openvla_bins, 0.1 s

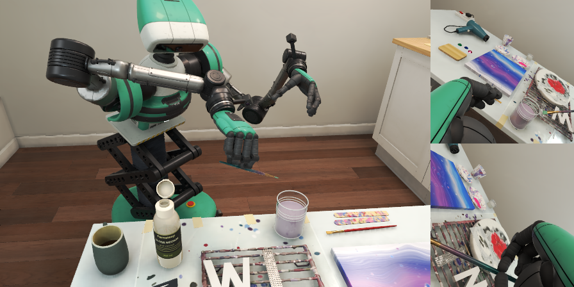R 56 61 702, -5 100 3, 59 6 -81, 0, tips 18 36 106, 20 51 108, 6 45 67, -10 42 59, -21 40 54. L 228 -124 937, -59 74 -34, -75 -33 58, 96, tips 15 12 123, 21 -106 124, 4 -106 125, -13 -107 122, -28 -104 102. Camera 590, 0 -87 -49

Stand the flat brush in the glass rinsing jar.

134 125 123 121 115 128 0 128 128 128 128 127 127 128 128 127 127 129 126 128 128 128 128 128 128 128 128 128 255 128 128 128 128 128 128 128 128 128 128 128 128 128 128 128
